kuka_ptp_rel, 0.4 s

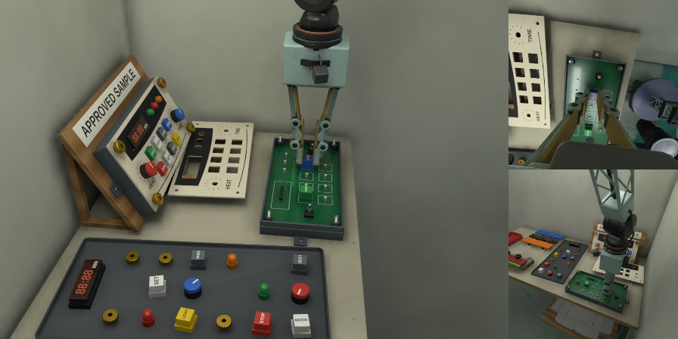R joints 19 39 113 1 28 71, 697 -222 57, 0 0 -100, -100 0 0, 20. Torso joints 144. Base. Camera 706 673 604, 10 -83 -56, -99 -12 0

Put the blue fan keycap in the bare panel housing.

PTP_REL {A1 0.05, A2 0.03, A3 0.00, A4 0.16, A5 -0.02, A6 -0.09}
GRIP(35.5)
